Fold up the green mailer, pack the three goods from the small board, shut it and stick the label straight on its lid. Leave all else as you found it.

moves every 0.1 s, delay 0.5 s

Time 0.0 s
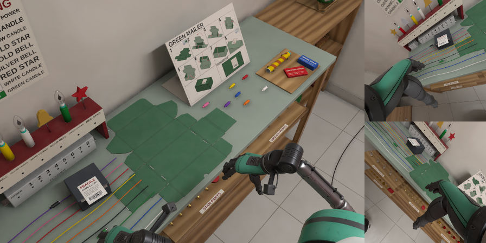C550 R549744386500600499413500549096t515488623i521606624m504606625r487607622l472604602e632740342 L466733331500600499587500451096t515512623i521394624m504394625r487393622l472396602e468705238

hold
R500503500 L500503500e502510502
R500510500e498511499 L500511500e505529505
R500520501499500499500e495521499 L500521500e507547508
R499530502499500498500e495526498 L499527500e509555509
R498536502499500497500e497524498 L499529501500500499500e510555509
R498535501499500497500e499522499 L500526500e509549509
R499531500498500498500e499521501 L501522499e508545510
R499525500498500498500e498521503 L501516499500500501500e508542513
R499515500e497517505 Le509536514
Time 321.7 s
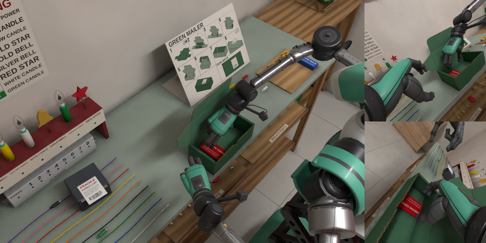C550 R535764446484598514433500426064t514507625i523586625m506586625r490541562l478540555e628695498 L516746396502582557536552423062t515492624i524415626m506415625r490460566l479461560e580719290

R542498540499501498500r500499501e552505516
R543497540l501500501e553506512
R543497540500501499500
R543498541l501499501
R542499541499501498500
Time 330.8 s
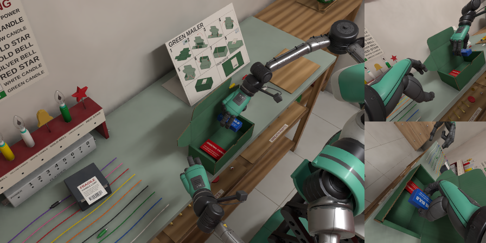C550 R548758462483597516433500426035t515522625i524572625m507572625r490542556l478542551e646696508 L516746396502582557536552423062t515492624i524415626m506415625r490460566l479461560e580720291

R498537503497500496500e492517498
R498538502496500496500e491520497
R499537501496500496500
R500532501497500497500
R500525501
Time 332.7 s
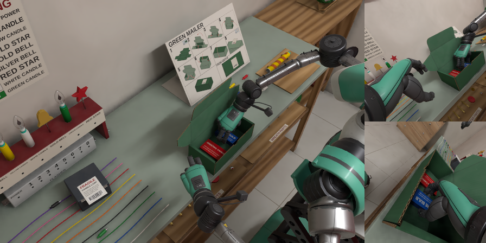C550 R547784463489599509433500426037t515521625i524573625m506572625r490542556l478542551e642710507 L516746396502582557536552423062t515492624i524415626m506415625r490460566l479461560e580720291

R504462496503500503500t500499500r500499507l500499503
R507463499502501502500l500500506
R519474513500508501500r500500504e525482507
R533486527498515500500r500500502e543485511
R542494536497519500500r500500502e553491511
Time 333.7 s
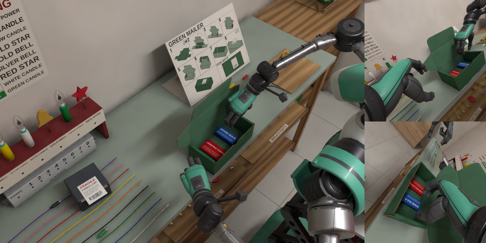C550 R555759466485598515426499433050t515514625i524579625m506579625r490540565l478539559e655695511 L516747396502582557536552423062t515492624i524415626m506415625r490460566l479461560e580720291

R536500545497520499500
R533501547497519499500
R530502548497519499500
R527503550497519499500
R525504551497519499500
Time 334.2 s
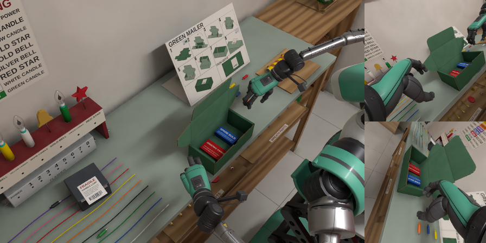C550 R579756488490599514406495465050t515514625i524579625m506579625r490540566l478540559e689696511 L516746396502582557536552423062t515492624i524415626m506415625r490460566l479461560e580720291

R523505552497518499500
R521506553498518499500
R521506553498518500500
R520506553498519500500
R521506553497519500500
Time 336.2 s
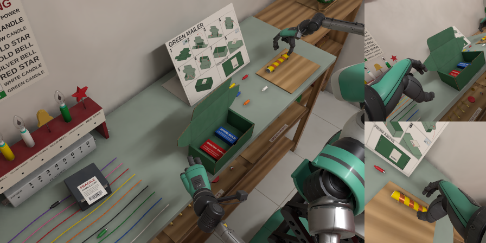C550 R620765576500600500428500569050t515514625i524579625m506579625r490540566l478540559e703702507 L516746396502582557536552423062t515492624i524415626m506415625r490460566l479461560e580720291

R500525501t501516496i499491498m500491498r500500498l501500498e491502504
R500519500t500502500i500498500m500499500r500499500l501499500
R500510500t500495501i500502501
hold
Rl500500501
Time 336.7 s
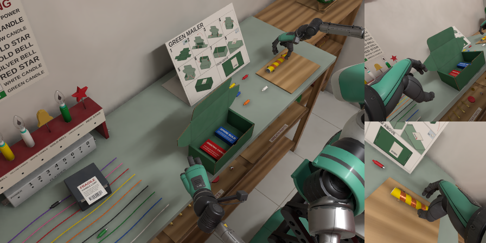C550 R620774578500600500427500568040t515520624i523575625m506576625r490540565l478540559e700704508 L516746396502582557536552423062t515492624i524415626m506415625r490460566l479461560e580720291

hold
hold
hold
Rt500504500i500497500m500498500
Rt500506500i500495500m500496500
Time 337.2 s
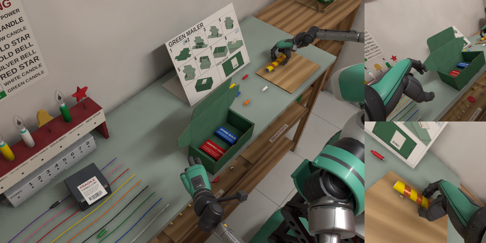C550 R620782578500600500427500568039t515520624i523574625m506574625r490540566l479539559e697704509 L516746396502582557536552423062t515492624i524415626m506415625r490460566l479461560e580720291

Rt500506500i500495500m500496500
Rt500505500i500495500m500496500
Rt500505500i500495500m500496500
Rt500504500i500495500m500496500
Rt500505500i500494500m500496500
Rt499500500i500499500m500496501
Rm500496500
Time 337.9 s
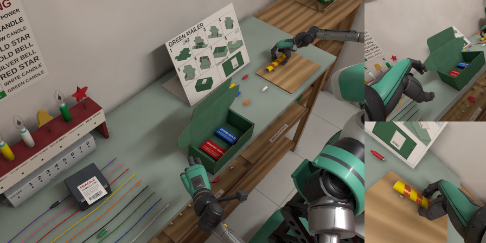C550 R620782578500600500427500569029t515525625i523569626m506570625r490540566l479539560e697704509 L516746396502582557536552423062t515492624i524415626m506415625r490460566l479461560e580720291

Rt500504499i500496499m500499500
Rt501511497i499493498m500498498r500501499l500500499
Rt501517496i499491498m500496498r500500497l501500497
Rt501518495m500494497
Ri499491498r500500497
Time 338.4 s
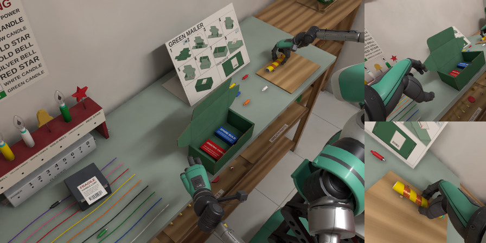C550 R620782578500600500427500569024t515527625i524566626m506566626r490540566l479539560e697704509 L516746396502582557536552423062t515492624i524415626m506415625r490460566l479461560e580720291

Rt502515496r500500497l501500497
Rm499494498
Rr500500497
Rr500500497l500500498
hold
hold
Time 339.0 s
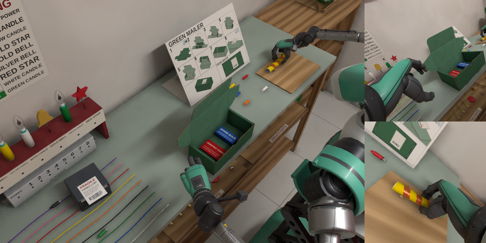C550 R620782578500600500427500569021t515529625i524565626m507566625r490540562l479539556e697704509 L516746396502582557536552423062t515492624i524415626m506415625r490460566l479461560e580720291

R500482499r500501498l500501499
R499464496
R493458483501499500500
R488468468501499500500r499501499l500501499
R483479456502499500500
R481486451502500500500
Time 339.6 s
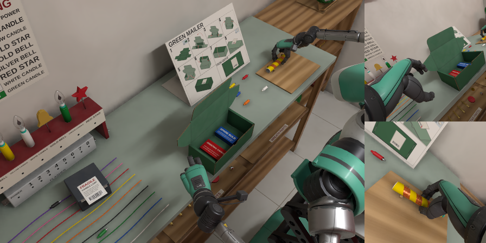C550 R620782578500600500427500568021t515529625i524565626m506566625r491539558l479539553e698704509 L516746396502582557536552423062t515492624i524415626m506415625r490460566l479461560e580720291

R480491448502500500500t503516496i498490497r500502499l500501499
R480492448
R480492448501499500500
R480491448502499500500e497496502
R480491448e494494503
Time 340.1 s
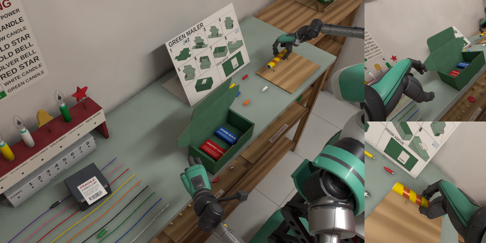C550 R616767567500600502427498568021t515529625i524565626m506566625r490541557l478541552e705702506 L516746396502582557536552423062t515492624i524415626m506415625r490460566l479461560e580720291

R480491448502500500500e491495505
R480492448502500500500e485493508
R479493448502499500500
R477493449502499501500
R475493449502499501500
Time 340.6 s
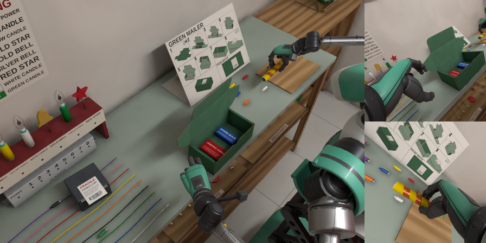C550 R605762538499600507426495568021t515529625i523565626m506565625r490543556l478542551e707701505 L516746396502582557536552423062t515492624i524415626m506415625r490460566l479461560e580720291

R473494451502500501500
R471496452503500501500e447488510
R468497453503499501500e440488506
R466497455504499502500e438490502
R465499457504500502500e435494497
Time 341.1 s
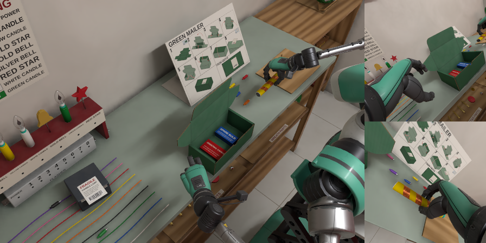C550 R594758512498599511426491567021t515529625i523565626m506565625r490543556l478542551e695698510 L516746396502582557536552423062t515492624i524415626m506415625r490460566l479461560e580720291

R463500458504500502500e434496491
R462500459504499502500e434499484
R461499459505499503500e438500480
R461501460505499503500e441503475
R460500461505500503500t501515495i499490497e445503471
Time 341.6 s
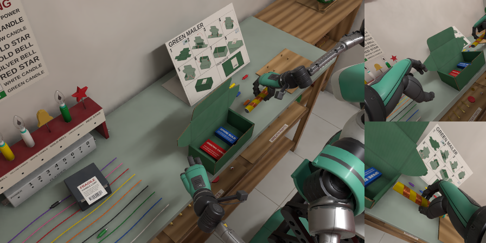C550 R580756491496599516426486566021t515529625i523565626m506565625r490543556l478542551e672693513 L516746396502582557536552423062t515492624i524415626m506415625r490460566l479461560e580720291

R462502464504500502500e451505469
R464503467503500502500e459507470
R467504472e468507474
R471503478e475507477
R482503487500499501500e486504486
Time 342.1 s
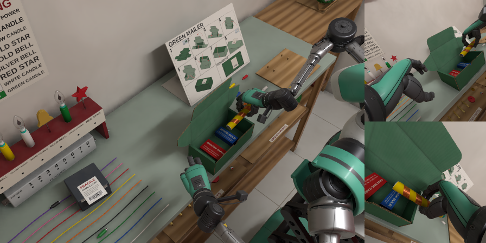C550 R561756471492597524426478564021t515529625i523565626m506565625r490543556l478542551e640693505 L516746396502582557536552423062t515492624i524415626m506415625r490460566l479461560e580720291

hold
hold
hold
hold
hold
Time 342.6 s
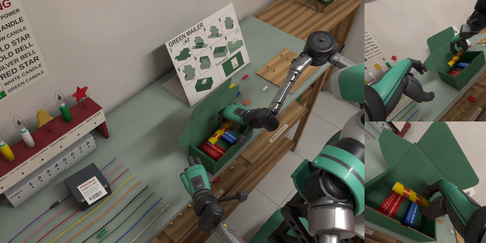C550 R543758455490595529427473563021t515529624i524565626m506565625r490543556l478542551e619696490 L516747396502582557536552423062t515492624i524415626m506415625r490460566l479461560e580720291

R499513504499500498500
R498528507497500497500
R498538507495500495500
R498538504495500495500t503516496e498518499
R499532501496500496500
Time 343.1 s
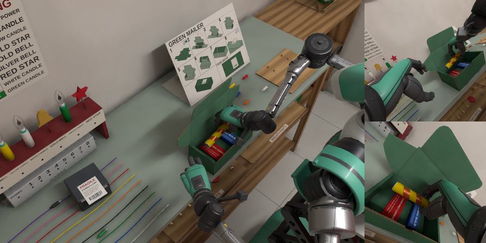C550 R541758454489595528427473562021t515529624i524565626m506565625r490543556l478542551e618696489 L516746396502582557536552423062t515492624i524415626m506415625r490460566l479461560e580720291

R500522500
R500511500
hold
hold
hold
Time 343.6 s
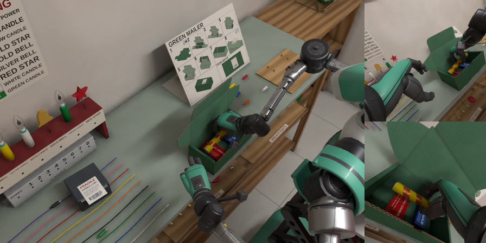C550 R540772456495597523425481564021t515529624i524565626m506565625r490543556l478542551e618703489 L516746396502582557536552423062t515492624i524415626m506415625r490460566l479461560e580720291

hold
hold
hold
R501499501
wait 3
Li500499500
Lt500505501i499494501m500497501r500501505l500501501
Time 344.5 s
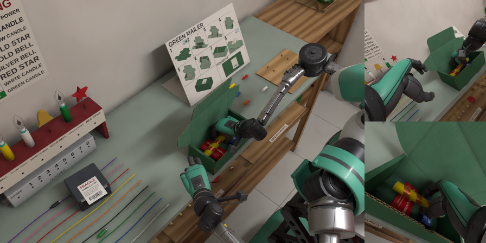C550 R540778456496598522425483564021t515529625i524565626m506565625r490543556l478542551e618706489 L516746396502582557536552423062t515492624i524415626m506415625r490460566l479461560e580720291

Lt500512501i498488501m499490501r499499525l502503513
Lt500517499i498483499m499483500r497473550l499491538
Lt500515498i498489499m498483499r497444550l494459547
Li499492498m499488499r499442531l491438531
Lr500461507l494445507
Lr500480498l498469493
Lr500489498l500488494
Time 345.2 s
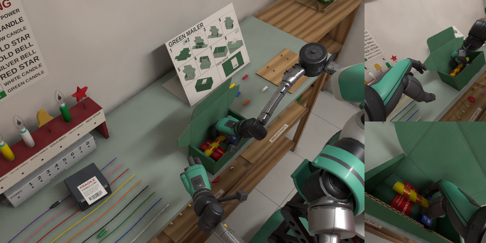C550 R540777456496598522425483564021t515529625i524565626m506565625r490543556l478542551e618706489 L516746396502582557536552423084t515503625i522402626m505405626r489459592l480464575e580720291

R500499500t501508498i499495499m500497499 Lt500490501i500506501m500506500r500503499l501509504
R500498500t499500500i500499500m500499500 Lt500485501i500512501m500511500r500511500l501510505
R500497500t500499500i500501500m500501500 Lt500485501i500512501m500512500l500510504
Rt500499500i500502500m500502500 Lt500488500i500511500m500512500r500511500l500504502
R502489498501500501500t500499500i500503500m500503500 Lt500494500i500504500m500511500r500504500l500504501
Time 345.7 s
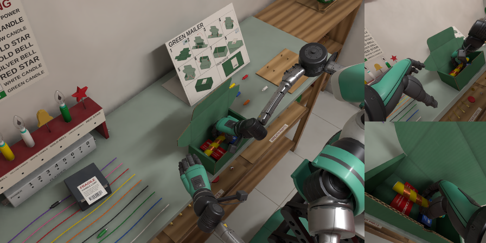C550 R540777456496598522425483564021t515529625i524565626m506565625r490543556l478542551e618706489 L516746396502582557536552423096t515512623i521395624m504394625r487395622l472398603e580720291

R504471496503500503500t500498500i500503500m500503500 Lt500496500i500504500m500505500r500504500
R510457498503500504500t500492500i500508500m500508500r500500503l500499503e507477507 Li500504500m500505500r500504500l500501500
R517456504500500505500r500499504e517476516
R527465515493500505500i500506499m500505500r500498507l501498506e534480529 Lt500497500i500499500m500501500
R538478528486500505500i500502499e555491542 Lt500490500i500502500m500502500
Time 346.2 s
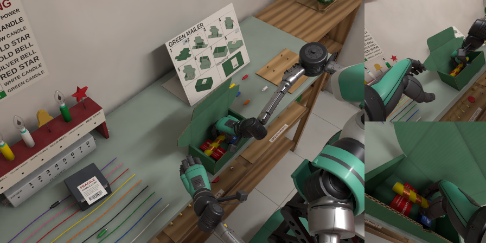C550 R540777456496598522425483564025t515527625i524567626m506567625r490543556l478542551e618706489 L516746396502582557536552423070t515494624i521410626m504408625r488409622l473411609e580720291

R544487538483500505500r500500504l500500503e572499546 Lt500499500i500501500m499500500
R546492543483500506500r500500502l500500502e582505540 Lt500502500
R544493544486500507500r500500502l500500502e587505530
R542494545490500507500e588507519 Lt500503500
R539495547493501508500r500500502e587509508 Lm501500500
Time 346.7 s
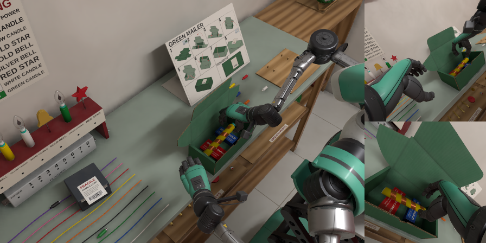C550 R548758459488598519427479565041t515519625i524575626m506575625r490541561l478540555e625697495 L516746396502582557536552423062t515491624i521413626m504414625r488414622l473412609e580720291

R537496549495501509500e583510497
R537497549496501509500r500499501e580510488
R537496549496501509500e576510480
R529496538497501508500
R515498520
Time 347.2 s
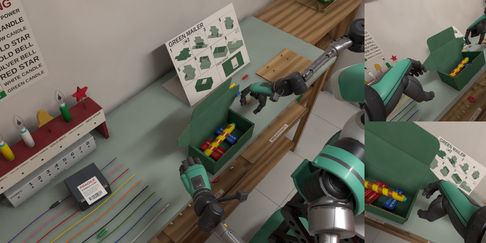C550 R570754479477597495428486568041t515519625i524575625m506575625r490541565l478539559e665698513 L516746396502582557536552423061t515491624i521414626m503415625r488414622l473412609e580720291

R504499505
hold
hold
R500500500
Rt500494500i500509500m500504500r500500501l500500501
